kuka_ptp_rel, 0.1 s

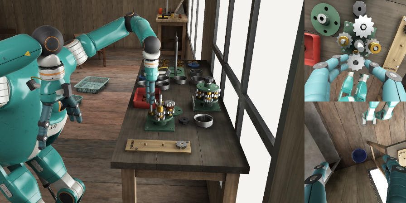R joints 124 98 -66 120 119 -104 -35, 387 -299 247, 1 0 -100, 0 100 0, 126, tips 0 -75 146, 12 74 147, -12 74 147. L joints 132 84 -99 118 -72 80 -8, 451 243 127, 0 0 -100, 42 -91 0, 35, tips 0 29 145, 12 -23 146, -12 -23 146. Torso joints 386. Base. Camera 841 -865 633, -30 86 -41, 94 33 1

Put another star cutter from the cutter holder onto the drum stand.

L: PTP_REL {A1 -0.95, A2 -0.16, A3 -0.23, A4 0.30, A5 -0.89, A6 -0.93, A7 0.28}
L: GRIP(20.4)
